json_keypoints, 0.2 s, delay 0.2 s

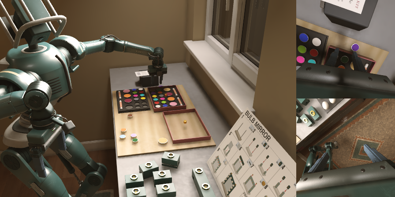R 321 -451 319, 0 0 -100, 0 -100 0, 110. L 414 622 68, -10 17 -98, 89 46 -1, 42. Base. Camera 754 -1053 878, -20 86 -48, 98 21 -3
{"right": {"points": [321.3, -451.0, 439.5, 321.3, -386.1, 319.4, 321.3, -516.1, 319.5]}, "left": {"points": [426.6, 601.2, 185.1, 441.8, 635.6, 67.1, 386.9, 607.5, 68.0]}, "base": [0.0, 0.0, 0.000]}

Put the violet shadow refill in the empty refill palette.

{"right": {"points": [321.4, -451.2, 439.2, 321.4, -386.2, 319.2, 321.5, -516.2, 319.2]}, "left": {"points": [447.5, 625.9, 179.0, 465.8, 663.2, 62.3, 407.6, 643.0, 62.9]}, "base": [-0.1, 0.1, 0.000]}
